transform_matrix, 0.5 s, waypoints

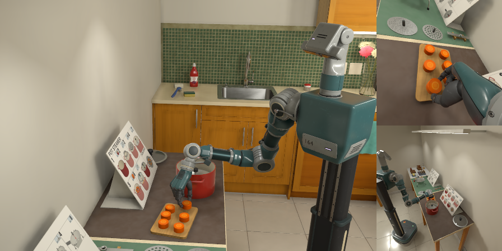R 329 -441 50, -11 12 -99, 98 17 -8, 22, tips 15 21 125, 15 73 126, 7 44 69, -10 40 61, -21 39 55. Base. Camera 1199 650 912, -59 -73 -34, -78 62 2
matrix: -0.157 0.982 -0.107 0.329 0.978 0.170 0.125 -0.441 0.141 -0.085 -0.986 0.050; gripper: 0.022; thumb: 0.015 0.021 0.125; index: 0.015 0.073 0.126; middle: 0.007 0.044 0.069; ring: -0.010 0.040 0.061; little: -0.021 0.039 0.055
base: 0.000 0.000 0.000

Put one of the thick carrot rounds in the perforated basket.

matrix: 0.112 0.991 -0.068 0.320 0.984 -0.101 0.149 -0.451 0.141 -0.083 -0.987 0.114; gripper: 0.007; thumb: 0.016 0.031 0.123; index: 0.016 0.063 0.124; middle: 0.007 0.044 0.064; ring: -0.010 0.041 0.058; little: -0.021 0.041 0.052
